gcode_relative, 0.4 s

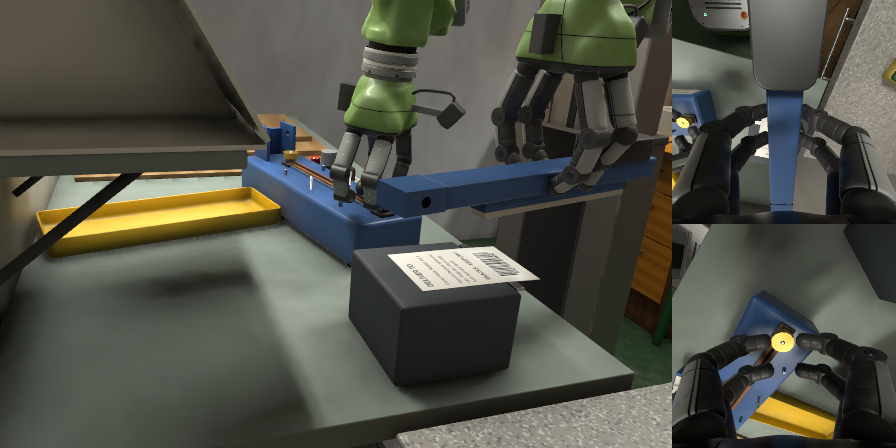R 536 189 73, 4 -7 -100, 83 56 0, 23, tips 18 -19 130, 18 20 131, -18 20 130, -18 -19 130. L 483 396 160, 0 0 -100, 1 100 0, 29, tips 19 22 146, 18 -23 146, -18 -23 146, -18 22 146. Base. Camera 926 731 292, -50 -79 -35, -85 52 5

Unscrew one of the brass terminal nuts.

T1 G91 G1 X-3.8 Y-1.1 Z0.8 A-0.2 B-0.1 C-13.2 S16.3
T1 M100 (thumb) 0.0 0.0 -1.6
T1 M100 (index) 0.0 -3.7 -1.8
T1 M100 (middle) 0.0 -2.7 -2.0
T1 M100 (ring) 0.0 3.8 -2.0
T2 G91 G1 X0.0 Y0.0 Z0.0 A0.0 B0.0 C0.0 S14.2
